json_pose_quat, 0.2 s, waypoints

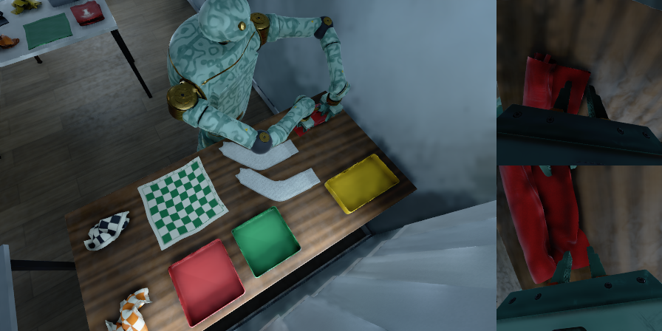R 445 157 31, 10 22 -97, 90 -44 -1, 29. L 510 287 28, 0 -1 -100, 90 -43 1, 29. Base. Camera 587 -554 1005, -24 35 -91, 83 56 0
{"right": {"position": [0.445, 0.157, 0.031], "rotation": [0.068, -0.842, -0.526, -0.100], "gripper": 0.029}, "left": {"position": [0.510, 0.287, 0.028], "rotation": [0.003, 0.845, 0.534, 0.000], "gripper": 0.029}, "base": [0.000, 0.000, 0.000]}

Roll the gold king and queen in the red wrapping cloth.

{"right": {"position": [0.445, 0.157, 0.023], "rotation": [0.067, -0.842, -0.526, -0.103]}, "left": {"position": [0.509, 0.288, 0.020], "rotation": [0.005, 0.846, 0.534, -0.001], "gripper": 0.028}}
